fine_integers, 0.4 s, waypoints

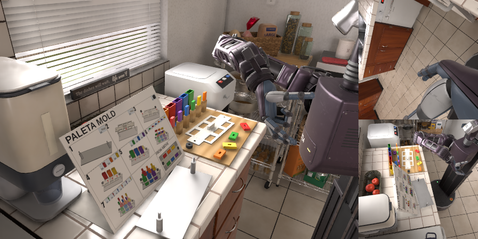R 216 161 385, -81 58 2, 27 41 -87, 81, tips 13 -11 103, 20 89 104, 5 90 105, -9 34 56, -18 32 50. Base. Camera 402 682 643, 11 -87 -48, -99 -14 3
21603,16082,38457,-11621,-10402,3480,8060,1265,-1057,10323,1989,8893,10430,525,8961,10529,-860,3353,5600,-1776,3249,5015,0,0,0

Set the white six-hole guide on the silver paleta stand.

27826,12749,46361,-7530,-3269,4355,8060,1252,-1034,10329,1993,8894,10430,480,8961,10528,-866,3364,5586,-1780,3234,5069,0,0,0
